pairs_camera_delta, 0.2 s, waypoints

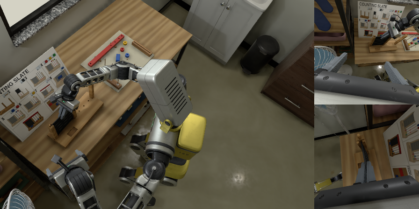R -464 55 1301, -42 74 53, -83 -55 10, 4. L -351 217 1007, -54 -14 83, 76 -51 41, 110. Base. Camera 2232, 18 -44 -88

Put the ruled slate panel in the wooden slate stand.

R: position x=+0 y=+1 z=+0 rotation rx=+0.5 ry=-0.1 rz=+0.1 grip=+22 | L: position x=+0 y=+0 z=+0 | base forward=+0 left=+0 turn_left=+0.0
